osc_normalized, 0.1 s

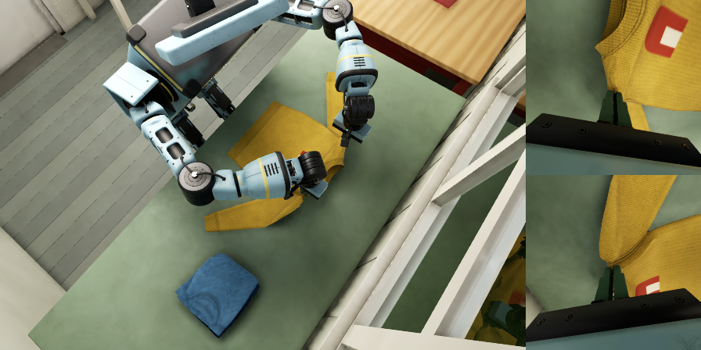R 606 -138 88, -1 1 -100, -100 3 1, 4. L 613 100 90, -1 0 -100, -100 2 1, 3. Base. Camera 742 -501 1180, -24 28 -93, 80 59 -3

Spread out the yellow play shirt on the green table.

[-0.035, 0.003, 0.068, 0.000, 0.000, 0.000, 0.97, -0.034, -0.004, 0.073, 0.000, 0.000, 0.000, 0.97, 0.000, 0.000, 0.000]
